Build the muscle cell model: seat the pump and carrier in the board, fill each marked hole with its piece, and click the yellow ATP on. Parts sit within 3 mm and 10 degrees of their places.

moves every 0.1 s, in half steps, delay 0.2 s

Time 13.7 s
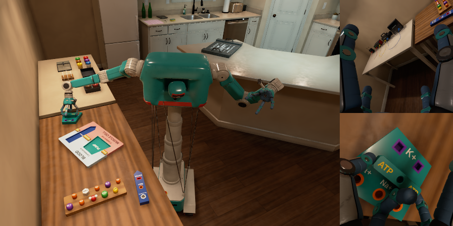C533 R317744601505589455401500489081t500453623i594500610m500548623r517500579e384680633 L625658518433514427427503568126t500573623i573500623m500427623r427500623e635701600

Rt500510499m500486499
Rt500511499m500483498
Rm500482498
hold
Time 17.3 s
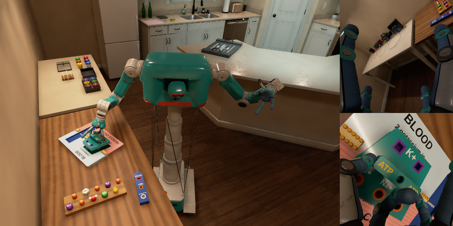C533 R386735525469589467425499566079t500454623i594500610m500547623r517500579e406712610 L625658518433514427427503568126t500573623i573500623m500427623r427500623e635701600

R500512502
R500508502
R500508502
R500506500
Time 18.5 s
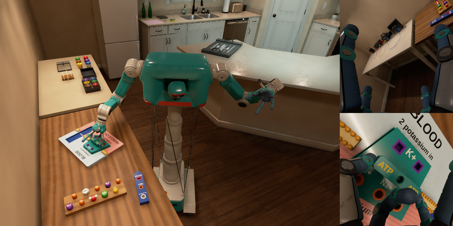C533 R385742525469589467425499566079t500454623i594500610m500547623r517500579e407712612 L625658518433514427427503568126t500573623i573500623m500427623r427500623e635701600

Rt500486499m500507500
Rt500481498m500510500
Rt500491499m500507500
Rt500503500m500501500
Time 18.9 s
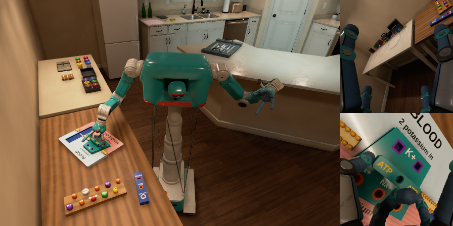C533 R385741525469589467425499566091t500446623i594500610m500550624r517500579e407712612 L625658518433514427427503568126t500573623i573500623m500427623r427500623e635701600

Rt500509501m500497500
Rt500509501
hold
hold
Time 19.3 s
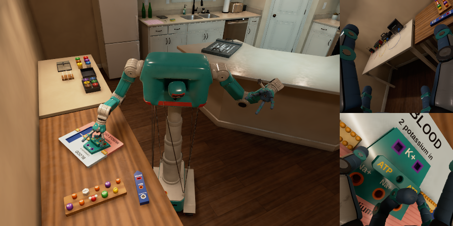C533 R385741525469589467425499566095t500445623i594500610m500553624r517500579e407712612 L625658518433514427427503568126t500573623i573500623m500427623r427500623e635701600

R500474500
R505452495500498500500
R529458474498490500500
R556474451496480501500e493504456
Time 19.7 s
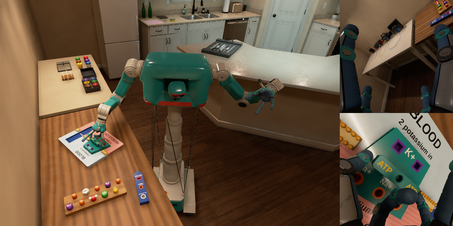C533 R385738525469589466425499566090t500448624i594500610m500552624r517500579e406712610 L625658518433514427427503568126t500573623i573500623m500427623r427500623e635701600

R571488437494474501500
R575498430494472501500
R577502429494472501500
R577502429494472500500
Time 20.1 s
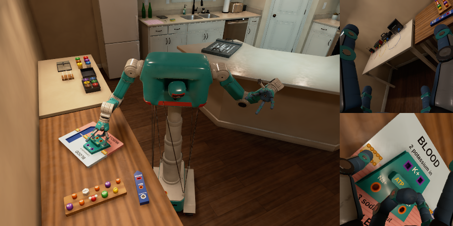C533 R398733513474588459416500554090t500448624i594500610m500552624r517500579e406714600 L625658518433514427427503568126t500573623i573500623m500427623r427500623e635701600

R578502431494472500500e511506444
R576502432494472501500e508502442
R576502432494472501500e514502441
R577502429494472500500
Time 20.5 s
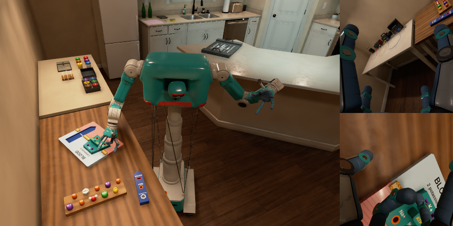C533 R413734499482586452407502537090t500448624i594500610m500552624r517500579e408715590 L625658518433514427427503568126t500573623i573500623m500427623r427500623e635701600

R577502429494470500500
R576502432494470500500
R576502432492472500500
R576502432492472502500e522488439
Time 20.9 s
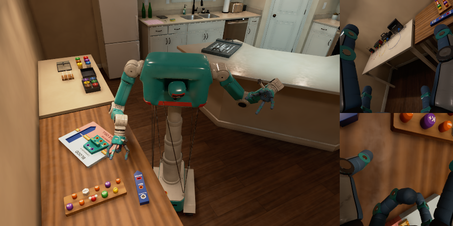C533 R430735483493584446401502515090t500448624i594500610m500552624r517500579e412715576 L625658518433514427427503568126t500573623i573500623m500427623r427500623e635701600

R578502431494472501500e523484435
R575502430494472500500e527482436
R573502430494472500500e530480437
R570502435494474500500e531478441
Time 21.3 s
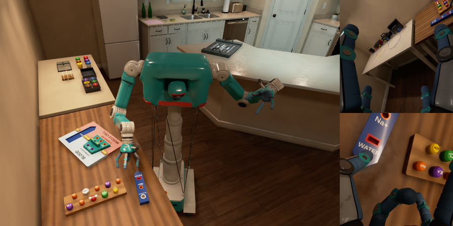C533 R448737467505581442400501494090t500448624i594500610m500552624r517500579e418713562 L625658518433514427427503568126t500573623i573500623m500427623r427500623e635701600

R561500446494478501500
R546498460496484501500
R524498480498490499500
R507498494
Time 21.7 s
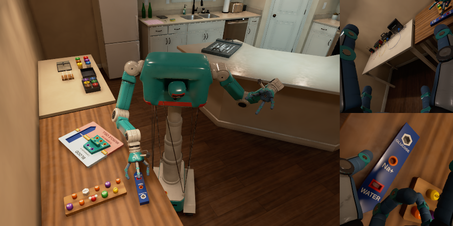C533 R464738451517578440404500473090t500448624i594500610m500552624r517500579e426707547 L625658518433514427427503568126t500573623i573500623m500427623r427500623e635701600

hold
hold
hold
hold
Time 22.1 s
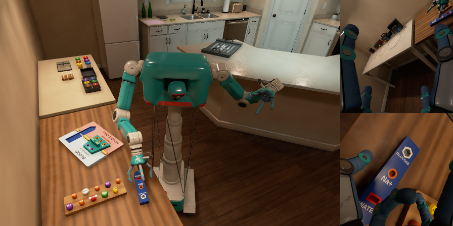C533 R466738450519578440405500470090t500448624i594500610m500552624r517500579e426707546 L625658518433514427427503568126t500573623i573500623m500427623r427500623e635701600

R500506492
R500514482
R500522475
R500530475500502502500
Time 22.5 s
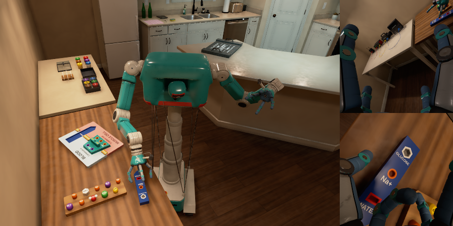C533 R466739448519578440405500470090t500448624i594500610m500552624r517500579e427706545 L625658518433514427427503568126t500573623i573500623m500427623r427500623e635701600

R501534481
R501534489500500500500
R499528496
R500520498
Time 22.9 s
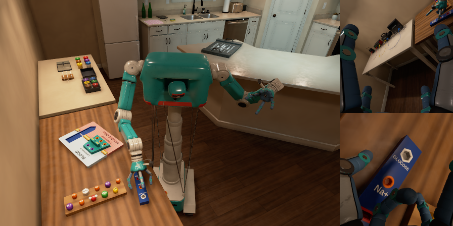C533 R466746443518578440404499471090t500448624i594500610m500552624r517500579e430705542 L625658518433514427427503568126t500573623i573500623m500427623r427500623e635701600

R502510500
hold
hold
hold
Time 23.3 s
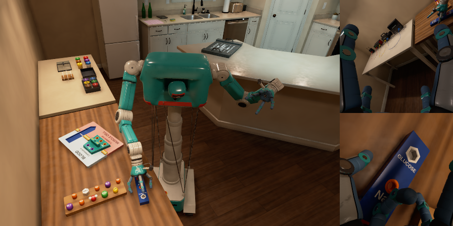C533 R466751443518578440404500471090t500448624i594500610m500552624r517500579e431705542 L625658518433514427427503568126t500573623i573500623m500427623r427500623e635701600

hold
Rt500512500m500491500
Rt500523500m500483500
Rm500483500
Rm500485500
Rm500486499
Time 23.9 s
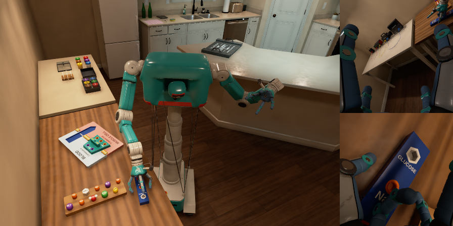C533 R466750443518578440404500471066t500463624i594500610m500542624r517500579e431705542 L625658518433514427427503568126t500573623i573500623m500427623r427500623e635701600

Rt500503499m500489499
hold
Rm500491499
Rt500503499m500488498
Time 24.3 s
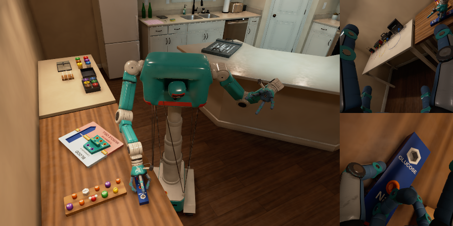C533 R466750443518578440404500471045t500471623i594500610m500529624r517500579e431705542 L625658518433514427427503568126t500573623i573500623m500427623r427500623e635701600

Rt500505499m500486498
Rt500507498m500485496
Rt500509498m500484495
R500494502t500512497m500484494
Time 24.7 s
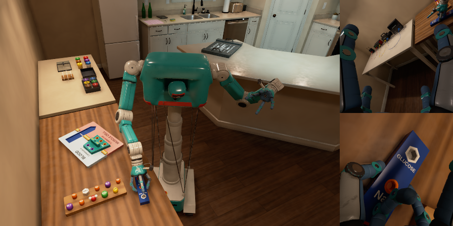C533 R466750443518578440404500471043t500469624i594500610m500526624r517500579e431705542 L625658518433514427427503568126t500573623i573500623m500427623r427500623e635701600

R500472500
R498446500
R493418506500502500500e478490493
R483402516500504500500
R465410533500508500500
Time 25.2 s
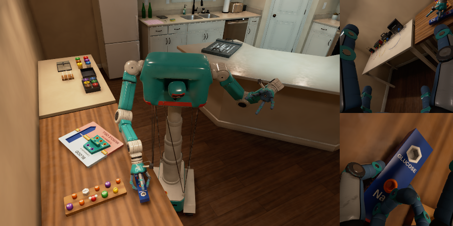C533 R466743443518578440404500471043t500469624i594500610m500526624r517500579e429704542 L625658518433514427427503568126t500573623i573500623m500427623r427500623e635701600

R447430550500514500500
R431456564500518500500
R423478571500520500500
R419492572500520500500e452520565
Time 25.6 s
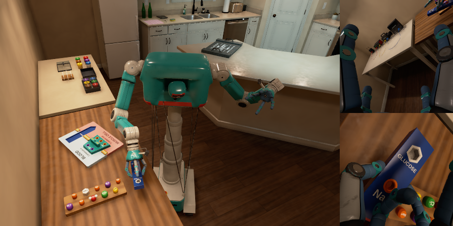C533 R459727450514578439403500477043t500469624i594500610m500526624r517500579e422705545 L625658518433514427427503568126t500573623i573500623m500427623r427500623e635701600

R419496572500522500500e453516569
R421498573502522500500
R421498573502520501500
R421498573500520502500
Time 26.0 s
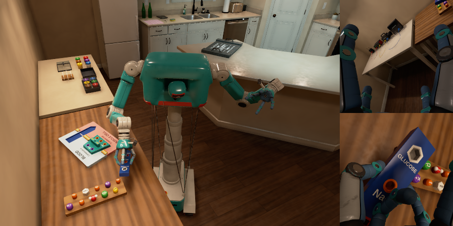C533 R439724467503578438400500495043t500469624i594500610m500526624r517500579e410710564 L625658518433514427427503568126t500573623i573500623m500427623r427500623e635701600

R421498573500522500500
R419498574500522500500e468500578
R419498572500520500500e468494580
R421498571500520500500e477492580
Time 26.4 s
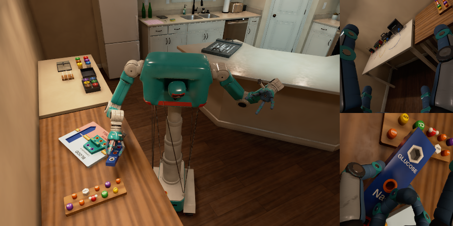C533 R421724484493578438401500511043t500469624i594500610m500526624r517500579e403712581 L625658518433514427427503568126t500573623i573500623m500427623r427500623e635701600

R421498573500522500500e483490580
R421498573500522502500e485488580
R421498571500520502500e489484579
R421498571500520500500e493482578
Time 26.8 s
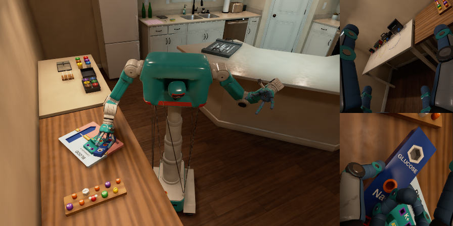C533 R403724500483578440404500527043t500469624i594500610m500526624r517500579e399709600 L625658518433514427427503568126t500573623i573500623m500427623r427500623e635701600

R421498571500522500500e498480575
R421498571500522500500
R419498572502522500500
R419500574502522500500
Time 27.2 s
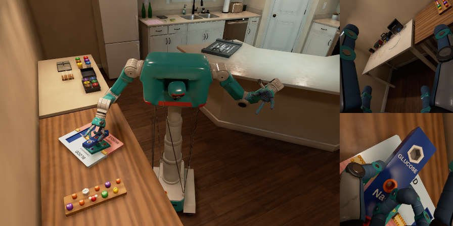C533 R385724516473578443409499542043t500469624i594500610m500526624r517500579e398705617 L625658518433514427427503568126t500573623i573500623m500427623r427500623e635701600

R421500571500520500500
R421498571500520502500e508474556
R421502571500520502500e506474550
R424516568500518500500e513480542
